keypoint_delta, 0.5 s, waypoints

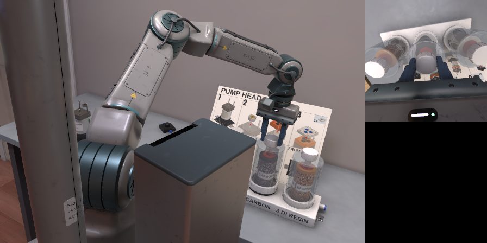R 301 473 880, 0 100 0, -84 0 54, 42. Base. Camera 1497, 2 44 90, 100 -6 0

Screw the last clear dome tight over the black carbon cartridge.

R501499499465500482537500517
